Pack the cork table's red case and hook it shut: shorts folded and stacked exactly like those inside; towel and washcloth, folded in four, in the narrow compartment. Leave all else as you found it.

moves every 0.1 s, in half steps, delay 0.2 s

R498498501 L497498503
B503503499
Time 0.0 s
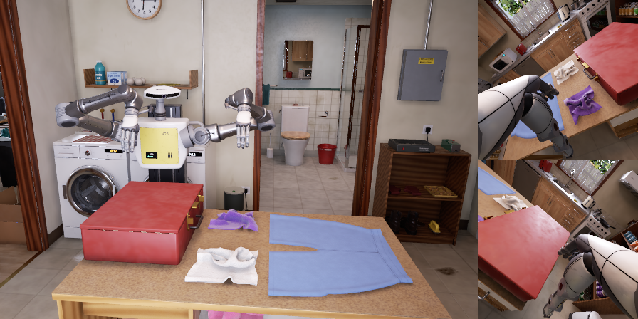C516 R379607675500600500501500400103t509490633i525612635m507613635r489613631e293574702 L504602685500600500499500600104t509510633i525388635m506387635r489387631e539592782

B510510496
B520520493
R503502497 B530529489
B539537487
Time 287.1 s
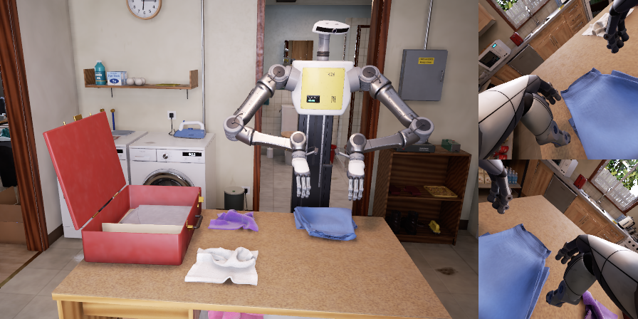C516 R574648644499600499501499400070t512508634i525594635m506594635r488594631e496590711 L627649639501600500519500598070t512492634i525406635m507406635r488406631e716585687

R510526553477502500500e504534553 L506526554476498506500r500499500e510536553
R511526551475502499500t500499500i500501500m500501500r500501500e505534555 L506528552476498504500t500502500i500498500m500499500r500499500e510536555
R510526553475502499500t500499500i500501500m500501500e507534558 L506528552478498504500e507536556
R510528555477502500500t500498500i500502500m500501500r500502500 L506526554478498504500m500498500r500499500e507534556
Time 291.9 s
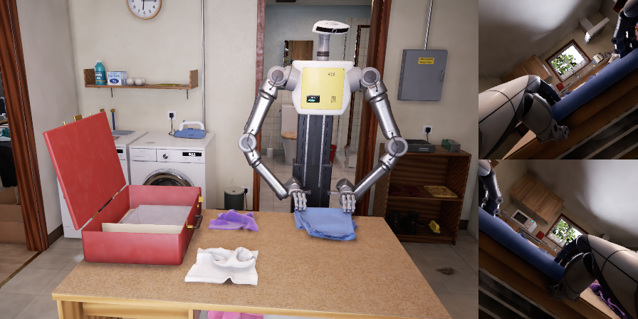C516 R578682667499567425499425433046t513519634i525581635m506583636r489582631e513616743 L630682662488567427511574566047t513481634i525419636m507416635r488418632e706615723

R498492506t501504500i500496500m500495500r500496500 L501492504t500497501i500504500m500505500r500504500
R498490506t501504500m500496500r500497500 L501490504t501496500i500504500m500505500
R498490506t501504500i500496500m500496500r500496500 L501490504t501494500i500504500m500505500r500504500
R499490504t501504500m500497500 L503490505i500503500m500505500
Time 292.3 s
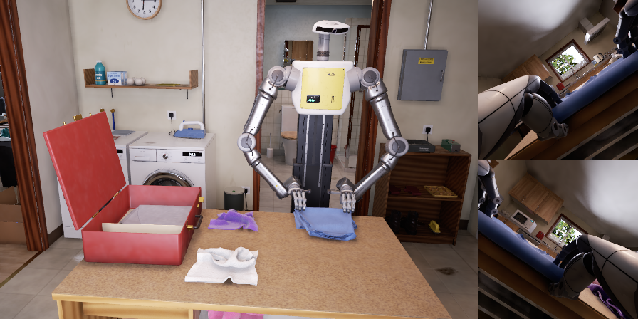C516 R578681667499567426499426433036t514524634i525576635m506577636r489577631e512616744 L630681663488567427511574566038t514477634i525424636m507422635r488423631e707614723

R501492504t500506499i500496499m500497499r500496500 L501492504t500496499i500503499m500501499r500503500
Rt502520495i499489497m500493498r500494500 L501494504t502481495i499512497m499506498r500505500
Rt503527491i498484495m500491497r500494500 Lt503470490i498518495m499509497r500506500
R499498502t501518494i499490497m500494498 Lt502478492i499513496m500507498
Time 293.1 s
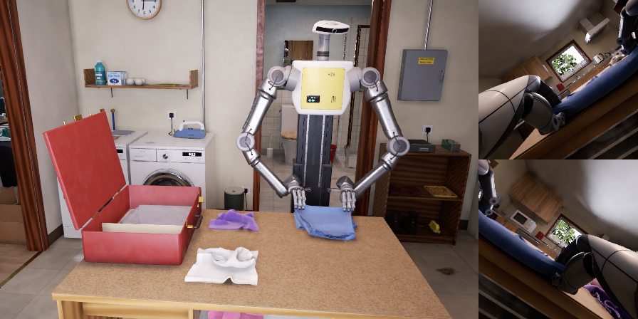C516 R577679668499567425499425433007t518542631i524565634m506567634r489566631e511615745 L630679663488567427511574566007t518457630i524435634m506432634r488433632e708614724

Rt499498501i500500501m500499500 Lt499503501
Rt499498501r500498500 Lt499502501i500501500
Rt499498501 Lr500502499
Rr500498500 Lt499501500
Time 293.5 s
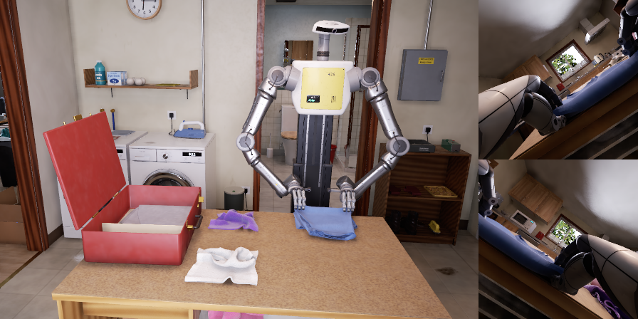C516 R577679668499567425499425433011t517538633i525564635m506566635r489562632e511615745 L630679664488567427511574566013t516463633i525436635m506432635r488437632e708614724

Rm500499500 Lm500501500
hold
R500496500t500499500i500501500m500500501r499500500 L500496500t500501500i500499500r500499500
R501492498t499497500i500504500m500503501r500506500 L501494498t499503501i500496501m500498500r500495501
R501490498i500504500m500504500r500508500 L499490496t499503501i500494501m500497500r500491500
R501490498t499494500i500508500m500507500r500510500 L499490496t499506500i500491500m500493500r500489500
R499490498t500498500i500503500m500503500r500505500 L499490498t500502500i500496500m500498500r500494500
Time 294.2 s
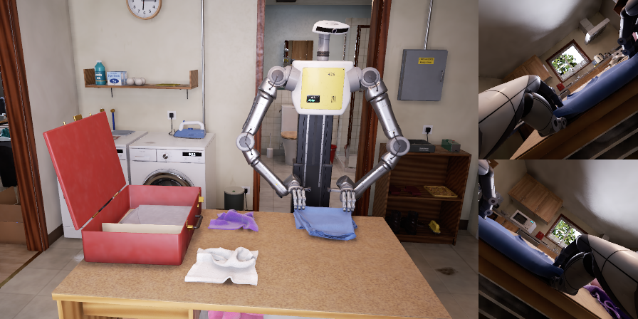C516 R578678668499567426499425433017t516533634i525567635m506567635r489564632e511615744 L630679663488567427511574566019t516468634i525433635m506431635r488435632e709613723

R499490498t499496500i500505500m500504500r500506500 L499490498t499504500i500496500m500496500r500495500
R501490498t500498500i500502500r500503500 L499488498498500501500t500501500i500499500m500499500r500498500
R501490496t499495500i500505500m500505500r500506500 L499490496t499504500i500496500m500495500r500495500
R499492496i500504500m500504500 L499492496i500496500
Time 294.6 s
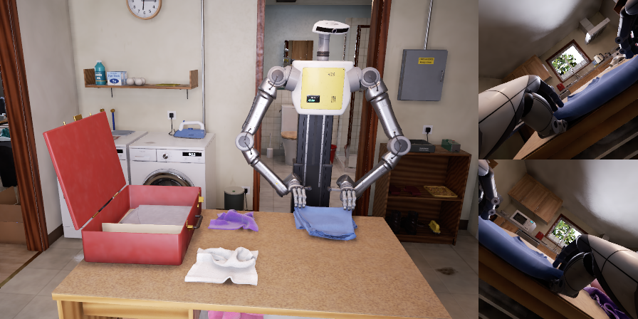C516 R577677667499567426499426433028t515528634i525573635m506573635r489573632e510615744 L630677662488567427511574566030t515472634i525427636m506426635r488426631e710613723

R498496493m500503500 L500496494
R498498491 L500498492t500501500
R501498490 L500498492t500501500
R500498492 L498498491
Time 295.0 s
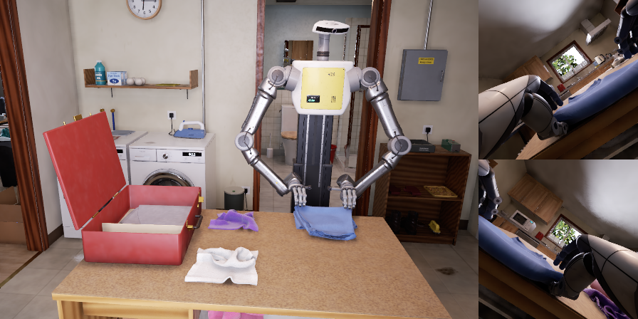C516 R577676666499567425499425433036t514524634i525577635m506577635r489578632e510614743 L630676661488566426511575566037t514476634i525423636m506422635r488422631e710613722

R498498491 L498498491
R498500491 L498498491
R498500491 L500500494
R500500494t500502500r500497500 L499500496t500498500i500501500r500503500
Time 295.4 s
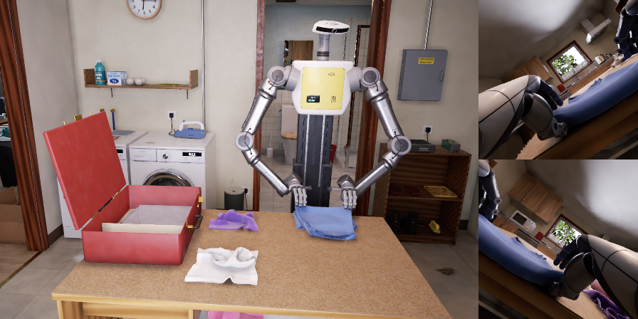C516 R577675663499567425499425433037t514524634i525577635m506577635r489578632e510614742 L630676658488566426511575566038t514477634i525422636m506422635r488422631e709612721

R500500500t501507499i500497500m500499500r500495500 L500500500t501491498i500505499m500502499r500506500
R501500504t500502500i500499500r500498500 L501500502t502480495i499511497m500506498
R500502508t500502500i500496500m500496500r500499500 L503502505t503469490i498517495m500509497
R498502506t500503500i500495500m500495500r500497500 L502502507t504466486i498519494m500511497r500502500e497498495
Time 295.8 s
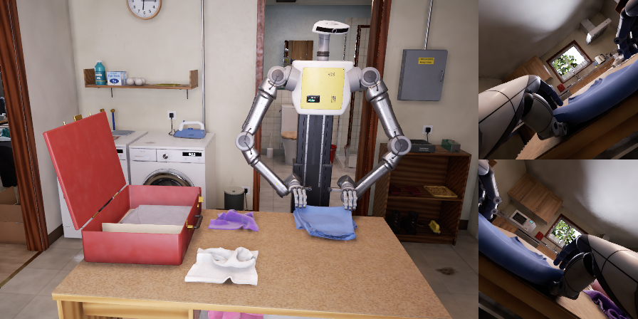C516 R577676662499567425499425433032t515528634i525576635m506577635r489574632e510614742 L630676657488566426511575566030t515471633i525426635m506424635r488426631e709612721

R498502506m500495500 L500502506t502475488i499515495m500510497r500504500
R499502504t501504500i500495500m500495500r500495500 L501502504t501478489i499517495m500509498r500505500
R500502506m500496500 L503502505t501479489r500505500
R500502506t500503500i500496500m500495500r500496500 L502502507t502476488i498519493m499509498r500504500
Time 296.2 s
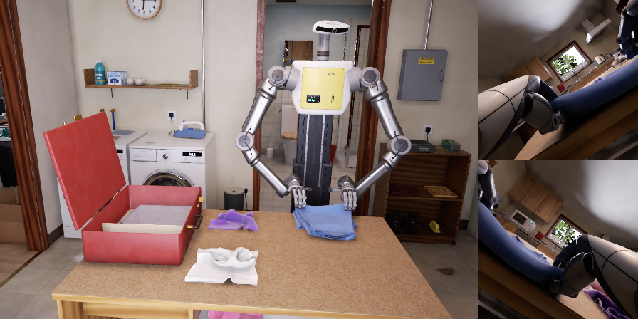C516 R577677663499567425499425433025t515530634i525571635m506571635r489571632e510614742 L630677658488566426511575565004t518453629i524434633m506432633r488430631e708612720

R500502506t501503500 L502502507t502477489i498519493m499510497r500504500
R498502506t501504500i500496500m500496500r500496500 Lt502474486i497521492m500511496
Rt501504500 L503502505t502474486m500511496r500503500
R498502506t501504500i500495500m500495500r500496500 L502502507t503472485i497522491m500512496
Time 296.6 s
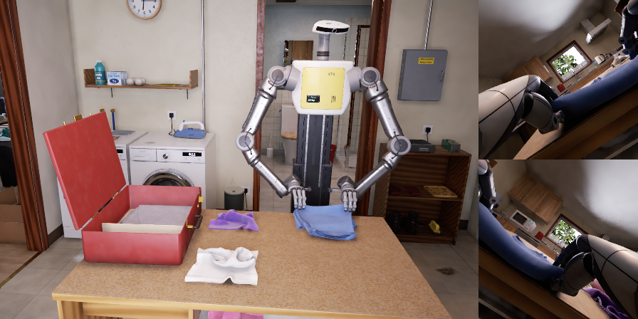C516 R577677664499567425499425433016t516533634i525566635m506566635r489567632e511614743 L630677659488566426511575565003t518453630i526434634m506433634r488436631e708612721

Rt501504500 L502502507t503472485i497523491
R500502506t501504500i500495500m500494500r500494500 L500502506t503471484r500501500
R500502506t501505500i500494500m500494499r500494500 L500502506t503471484i496523490m499513495r500502500
Rt501506500i500494500m500493499r500494499 Lt503470484i499524490
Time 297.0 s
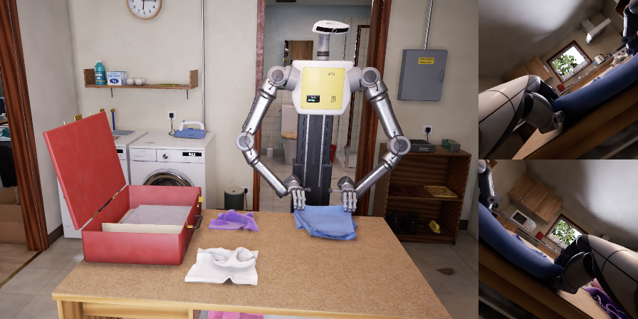C516 R577678665499567425499425433009t516537634i525561636m506562636r489562632e511615743 L631678660488566426511575565003t518453630i524434635m507434635r488438631e708613721

Rt501505500i500493499m500492499r500494499 Lt503471484
Rt501503499i500492498r500494500 L501498502t503470484i498525490
Rt501510497i499494498m500495497 Lt504469483m499514494r500501500
Rt503528491i496486495m499491495 Lt504468483r500502500
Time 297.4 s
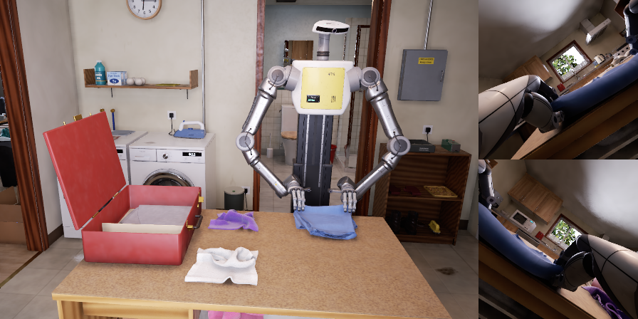C516 R577678665499567425499425433006t516535636i526557637m507558638r489555631e511615744 L631678660488566426511575565002t518454631i529436635m506434635r488440631e708613722

Rt506542481i494479490m499487492 Lt504468482i494524489
Rt507549474i493473486m498484491 Lt504468482
Rt507548474 Lt504468482i497526489m500514494
Rt507548474 Lt504469482m501512494
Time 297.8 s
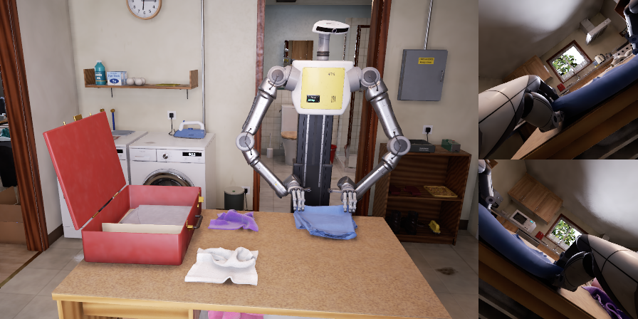C516 R577678665499567425499425433004t516537636i525556636m509558637r489553632e511615744 L631678660488566426511575566001t518453631i521434636m505436635r489442632e708613722

Rt507548474 Lt504469482
Rt507548474 Lt504469482i500527488
Rt507548474m495483491 Lt504469482
Rt507548474 Lt504468482r500501500
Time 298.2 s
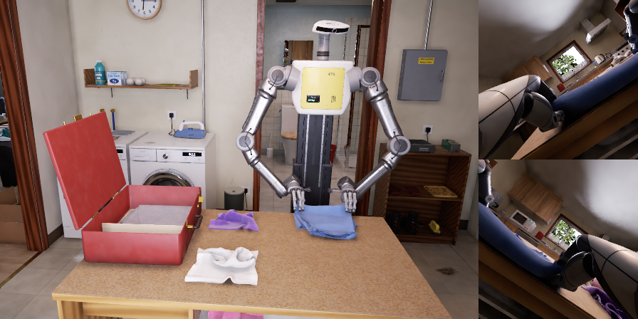C516 R577678665499567425499425433003t516537635i525556636m510558637r489553633e511615744 L631678660488566426511575565001t518453631i522434636m507436635r489442631e708613722

Rt507548474 Lt504468482m499514493
Rt507548474 Lt504468482
Rt507548474 Lt504468482
Rt507548474 Lt504468482
Rt507548474 Lt504468482
R500494500502500501500t507548474 L500494500502500501500t504468482
R498484491506500500500t507548474 L498486491504500499500t504468482
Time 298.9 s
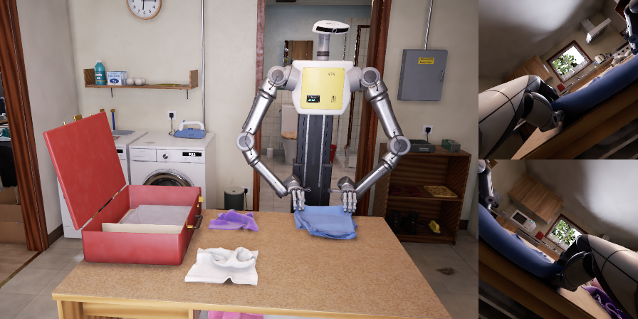C516 R577678665499567425499425433003t516537635i525556636m510558637r489553633e511615744 L631678660488566426511575566001t518453631i527435636m507435636r489443631e708613722

R498476485508500500500t507548474e481488484 L498476483507500498500t504468482m498515493
R497472481508500500500t507548474 L497472481509500498500t504468482
R500472479506500500500t507548474 L499472481509500498500t504468482
R497472481506500500500t507548474 L499470481506500500500t504468482
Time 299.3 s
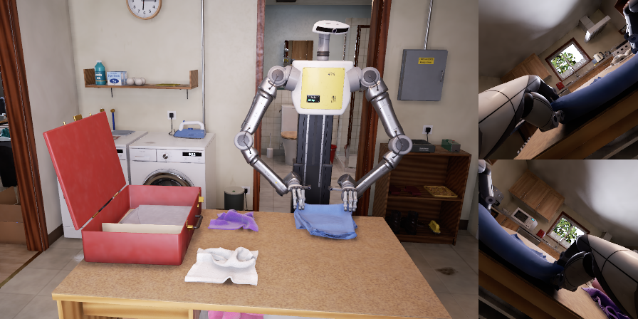C516 R576675663499570429499429430003t516537635i525556636m510558637r489553633e508613742 L630675658489570429511571569001t518453631i528435636m506436636r489443631e711611720

R497472481508500500500t507548474 L499470481506500500500t504468482
R497472481508500500500t507548474 L499472481507500498500t504468482
R497470481506500500500t507548474 L499472481509500498500t504468482
R497472481506500500500t507548474 L497472481509500498500t504468482e510484478
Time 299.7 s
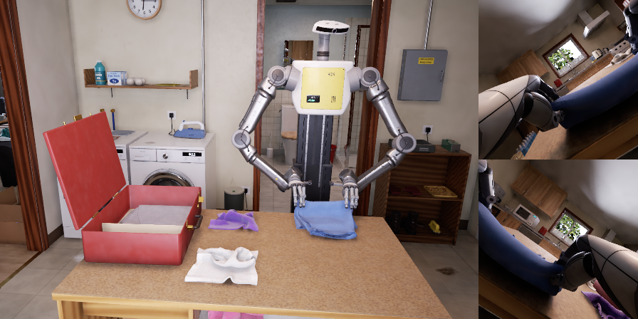C516 R576669658499574433499433426003t516537635i525556636m510558637r489553633e505611740 L630669654489574433512567573001t518453631i528435636m505436636r489443631e714608717

R499470481508500500500t507548474 L500470479506500500500t504468482
R500468479508500500500t507548474 L498468477506500500500t504468482
R498468477508500500500t507548474 L498468477509500498500t504468482
R498466477506500500500t507548474e488484476 L498464477509500498500t504468481
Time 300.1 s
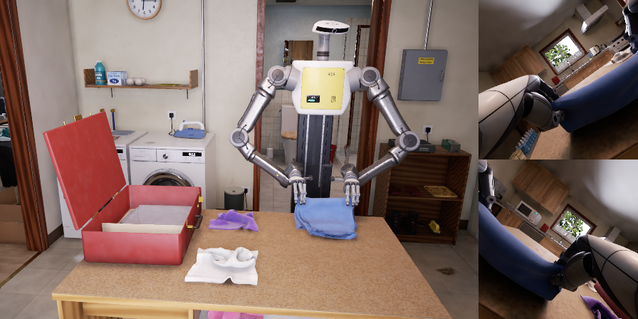C516 R576664654499578437498437422003t516537635i525556636m510558637r489553632e502608738 L630664649490578438512563577001t518453631i528435636m505436636r489443631e716605714

R497462474506500500500t507548474 L499464475507500498500t504468481
R497460472508500500500t507548474 L497462472507500498500t504468482
R498460470508500500500t507548474 L497460472507500498500t504468482
R498460470508500500500t507548474 L497458472506500500500t504468481e506478471
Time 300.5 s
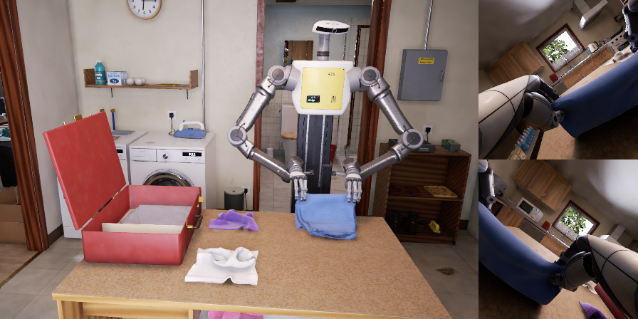C516 R575657648499581442498442419003t516537635i525556636m510558637r489553632e500605733 L629657644491581443513558580001t518453631i528435636m505436636r489443631e718602710

R497458472508500500500t507548474 L498458470506500500500t504468481
R496458470508500500500t507548474 L498458470507500498500t504468481
R498458470506500500500t507548474e493478467 L498458470509500498500t504468481
R498458470506500500500t507548474 L498458470509500498500t504468481
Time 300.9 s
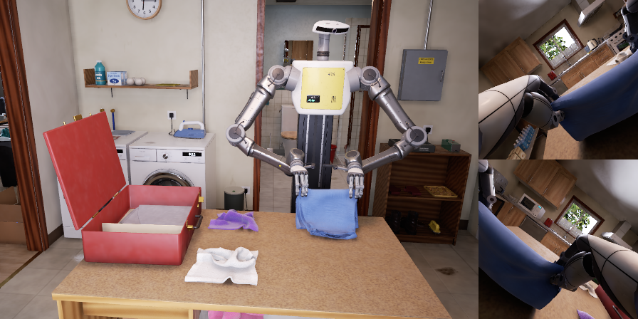C516 R574649642499585447498447415003t516537635i525555636m510558637r489553632e498602729 L629649637491584447513554583001t518453631i528435636m505436636r489443631e719598705

R497458472508500500500t507548474 L498458470507500498500t504467481
R496456470508500500500t507548474 L498456470507500498500t504467481e499474465
R496454470506500500500t507548474 L498454470506500500500t504467481e500472463
R496454470506500502500t507548474 L496452468506500500500t504467481e498470464
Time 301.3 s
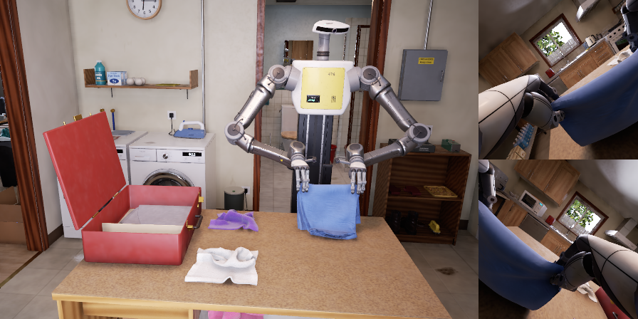C516 R574642637499587452498452413003t516537635i525555636m510558637r489553632e497599724 L628642632492587452514549586001t518453631i528435636m505436636r489443631e720595700

R498452468506500502500t507548474 L496452468506500500500t504467481e496472468
R498450468506500500500t507548474 L498450468505500497500t504467481e497470466
R498448468506500500500t507548474 L498448470505500497500t504467481e497468466
R496446468506500502500t507548474 L496446468504500499500t504467481e495466465
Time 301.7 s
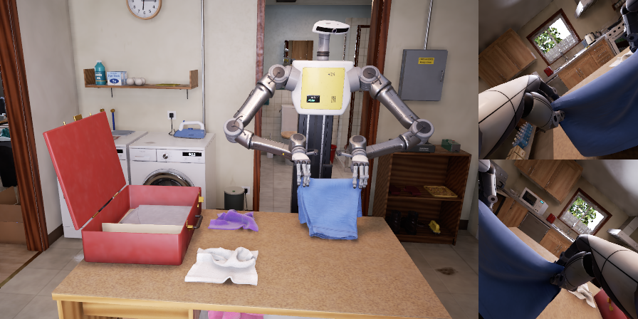C516 R574632629499590456499456410003t516537635i525555636m510558637r489553632e496593715 L628632624493590456514544589001t518453631i528435636m505436636r489443631e720587692

R496448468504500501500t507548474 L496448468506500500500t504467481
R496450470504500499500t507548474 L496450468506500500500t504467481
R494448469506500500500t507548474e498462462 L496448470504500499500t504467481
R494448469506500500500t507548474e498460462 L495448472504500499500t504467481
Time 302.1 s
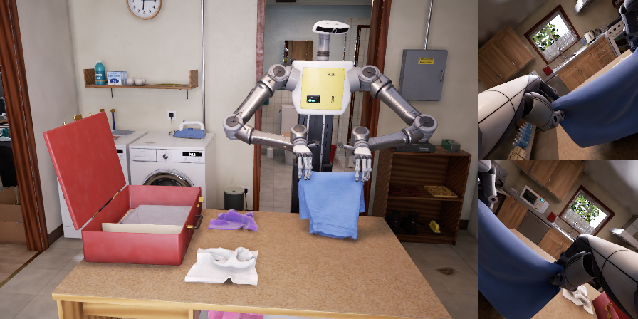C516 R573622622499591460498460409003t516537635i525555636m510558637r489553632e495587709 L627622617493592460515540590001t518453631i528435636m505436636r489443631e719581686

R493448471504500501500t507548474e497462466 L493448473504498499500t504467481
R490450475504498501500t507548474 L490448476504498499500t504467481
R488450476t507548474 L487450480502498499500t504467481
R486450477502498501500t507548474 L486450482502498499500t504467481e483470470
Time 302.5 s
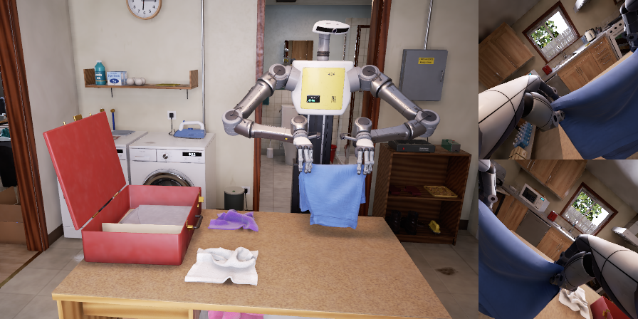C516 R571612616499593463499463407003t516537635i525555636m510558637r489553632e494579702 L626612611494593463514537592001t518453631i528435636m505436635r489443631e717574680

R485450479502498501500t507548474 L486452484t504467481e481468470
R483452481502498501500t507548474 L483452485502498499500t504467481
R481454480502498499500t507548474 L481454486502496501500t504467481
R477456479502498499500t507548474 L477454485502496501500t504467481
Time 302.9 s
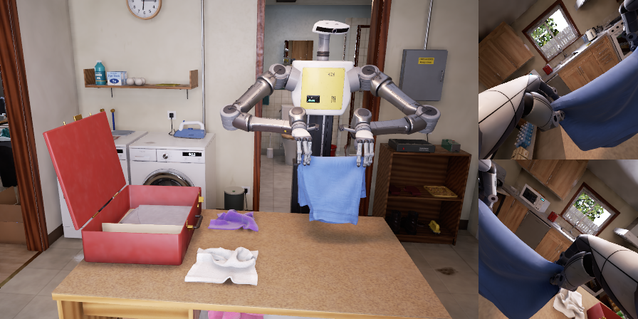C516 R568603611500594465500465406003t516537635i525555636m510558637r489553632e492572699 L623603607495594465513535593001t518453631i528435636m505436635r489443631e714568674

R470460479502496501500t507548474 L471458486t504467481
R462462479t507548474e478458498 L463464485501498498500t504467481
R456468478500496500500t507548474 L459468484500496500500t504467481
R450470478500494500500t507548474 L452470485500494500500t504467481
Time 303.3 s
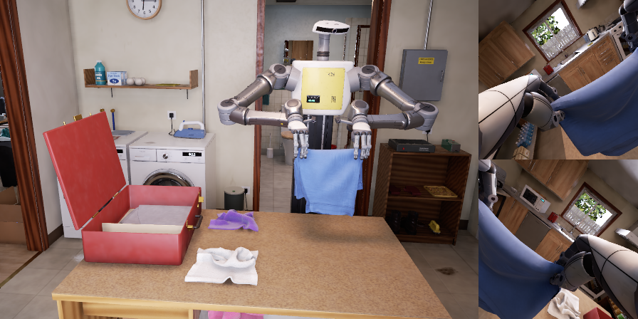C516 R562595606501594466502466406003t516537635i525555636m510558637r489553632e488565698 L617595604496594466511534593001t518453631i528435636m505436635r489443631e707565669

R448474477500494500500t507548474 L448474486500494500500t504467481e440486471
R444474476500496500500t507548474 L444474486498496499500t504467481
R446476477500496500500t507548474 L445474487498496499500t504467481
R446474477500494500500t507548474 L447474488500494500500t504467481
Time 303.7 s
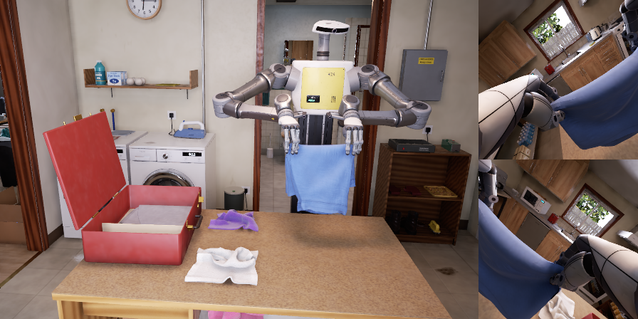C516 R552590600502594466506466406003t516537635i525555636m510558637r489553632e482558700 L606590600497594466508534594001t518453631i528435636m505436635r489443631e696563663

R446474477t507548474 L450476486500494500500t504467481
R448478479498496501500t507548474 L449478488t504467481e438484483
R451482482498496501500t507548474 L453482489498496499500t504467481e442484486
R455486483500496500500t507548474 L455484490498496501500t504467481e445486489
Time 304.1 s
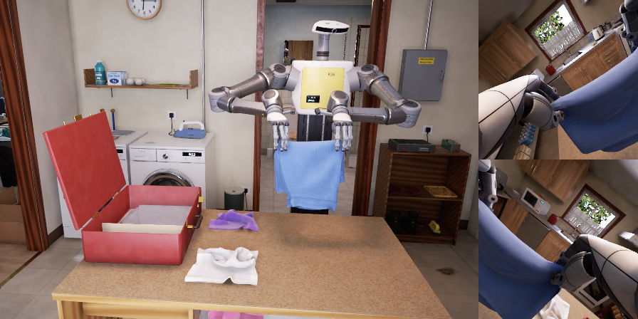C516 R541586595503594466509466406003t516537635i525555636m510558637r489553632e478552703 L595586597499594466504534594001t518453631i528435636m505436635r489443631e683560659

R457488484500496500500t507548474 L457488492499496502500t504467481
R458490486500496500500t507548474 L460492493500496500500t504467481
R462492487500496500500t507548474e493478502 L462494494500496500500t504467481
R462492487500496500500t507548474 L462494496t504467481
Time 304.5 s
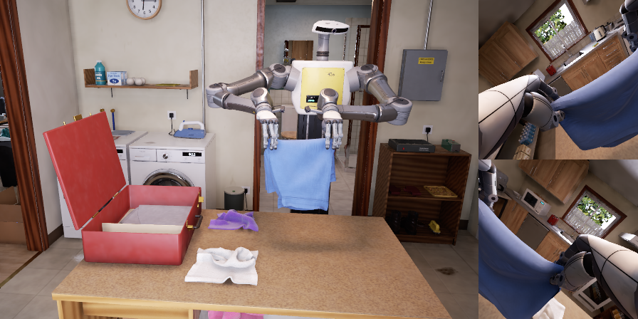C516 R531584591504594467511466407003t516537635i525555636m510558637r489553632e475548706 L585584594500594466502534594001t518453631i528435636m505436635r489443631e672558658

R462494487499496502500t507548474 L462494496499496502500t504467481
R461496489t507548474 L462496496t504467481
R467494491500498500500t507548474 L468494497498496499500t504467481
R485494496t507548474 L484496500t504467481
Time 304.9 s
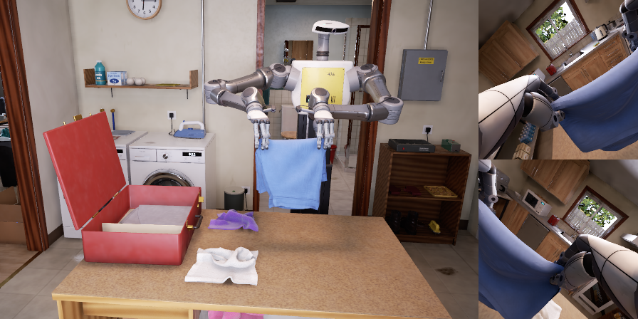C516 R524584588505594467514466407003t516537635i525555636m510558637r489553632e474544707 L578583593500594466499534594001t518453631i528435636m505436635r489443631e665557658

Rt507548474 Lt504467481
R505496504t507548474 Lt504467481
Rt507548474 Lt504467481
Rt507548474 Lt504467481
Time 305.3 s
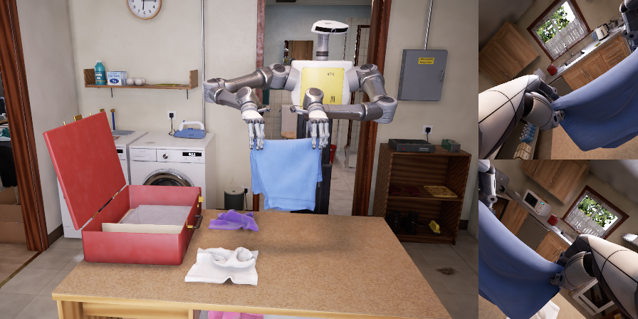C516 R520583587506594467514466407003t516537635i525555636m510558637r489553632e473543707 L574583592501594466498534594001t518453631i528435636m505436635r489443631e659557658

Rt507548474 Lt504467481
R503498505t507548474 L503496505t504467481
Rt507548474 L505494505t504467481
Rt507548474 Lt504467481
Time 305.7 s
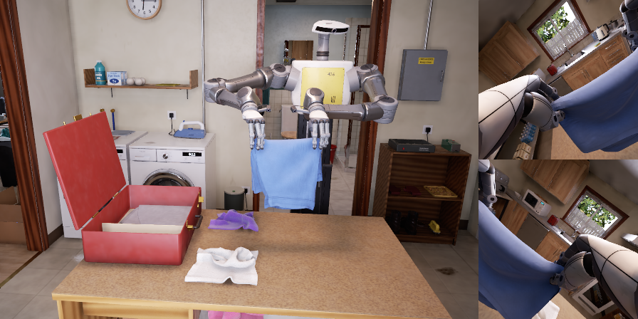C516 R520583587506594467514466407003t516537635i525555636m510558637r489553632e473543707 L574583592501594466498534594001t518453631i528435636m505436635r489443631e659557658

Rt507548474 Lt504467481
Rt507548474 Lt504467481
R503496503t507548474 Lt504467481
Rt507548474 Lt504467481
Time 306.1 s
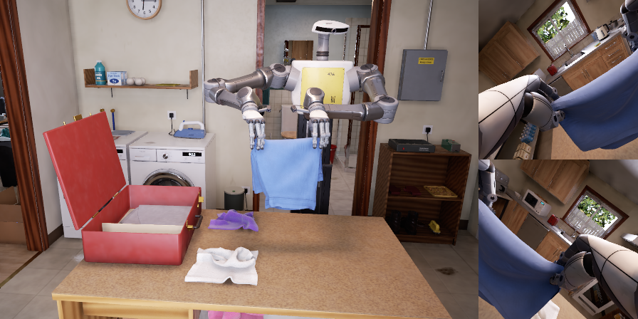C516 R520583587506594467514466407003t516537635i525555636m510558637r489553632e473543707 L575583592501594466498534594001t518453631i528435636m505436635r489443631e660557658

Rt507548474 Lt504467481
Rt507548474 Lt504467481
Rt507548474 Lt504467481
Rt507548474 Lt504467481
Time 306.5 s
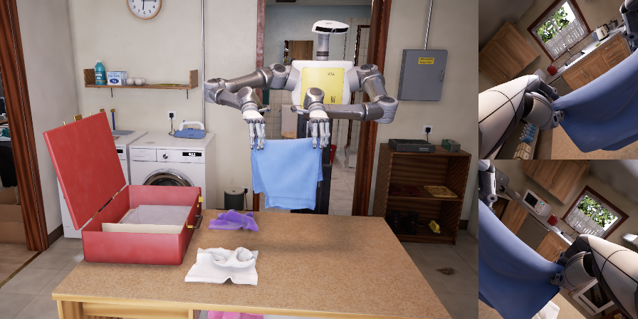C516 R520583587506594467514466407003t516537635i525555636m510558637r489553632e473543707 L575583592501594466498534594001t518453631i528435636m505436635r489443631e660557658

Rt507548474 Lt504467481
Rt507548474 Lt504467481
Rt507548474 Lt504467481
Rt507548474 Lt504467481
Rt507548474 Lt504467481
